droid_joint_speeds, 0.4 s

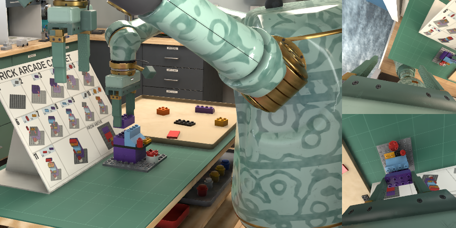R joints 113 39 -107 111 -111 94 -128, 457 -159 113, -1 0 -100, 18 98 0, 62. L joints 142 44 -110 104 160 -115 94, 446 217 306, 0 0 -100, 0 -100 0, 110. Torso joints 291. Base. Camera 51 1220 499, 19 -95 -25, -98 -20 1

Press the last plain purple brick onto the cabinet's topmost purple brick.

[-0.08, -0.01, -0.03, 0.00, -0.06, -0.08, 0.05, 0.52, 0.00, 0.00, 0.00, 0.00, 0.00, 0.00, 0.00, 0.00, 0.000, 0.000, 0.000, 0.000]
